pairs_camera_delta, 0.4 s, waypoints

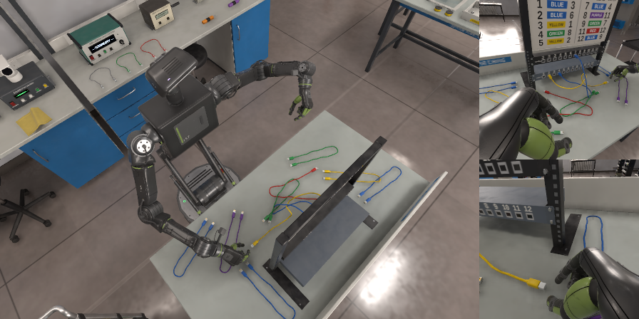R 26 414 1245, 50 -1 86, 68 62 -39, 11, tips 15 29 124, 15 65 126, 6 43 74, -10 41 66, -22 39 60. L 262 -213 1298, -50 69 53, -53 -72 44, 14, tips 15 -27 124, 15 -67 126, 7 -43 75, -10 -41 66, -22 -39 60. Base. Camera 1322, -6 -49 -87

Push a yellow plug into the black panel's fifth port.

R: position x=+30 y=-3 z=+17 rotation rx=+0.0 ry=-0.6 rz=-1.7 grip=-1 thumb thumb_x=+0 thumb_y=+1 thumb_z=+0 index index_x=+0 index_y=-1 index_z=+0 middle middle_x=-1 middle_y=+0 middle_z=+0 ring ring_x=+0 ring_y=+0 ring_z=+0 little little_x=+1 little_y=+0 little_z=+0 | L: position x=+0 y=+0 z=+0 rotation rx=-0.4 ry=+0.2 rz=+0.1 grip=+1 index index_x=+0 index_y=+0 index_z=+0 middle middle_x=+0 middle_y=+0 middle_z=+0 ring ring_x=+0 ring_y=+0 ring_z=+0 little little_x=+0 little_y=+0 little_z=+0 | base forward=+0 left=+0 turn_left=+0.0
